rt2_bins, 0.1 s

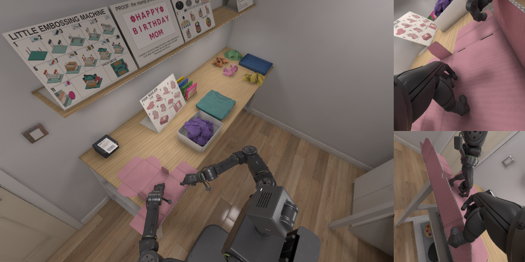R 453 -106 46, 18 3 -98, 75 64 15, 29, tips 14 11 91, 13 67 92, 6 37 63, -8 34 56, -18 33 50. L 557 16 0, 0 0 -100, -50 86 0, 25, tips 12 -13 90, 13 -66 90, 6 -37 61, -8 -34 55, -18 -33 49. Base. Camera 246 322 1169, 28 -57 -77, -82 -56 12

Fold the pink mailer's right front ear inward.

0 126 120 126 134 129 129 165 128 128 128 128 128 128 128 128 128 128 128 128 128 128 128 128 128 128 128 128 128 168 128 128 128 128 128 128 128 128 128 128 128 128 128 128 128 128 128 128
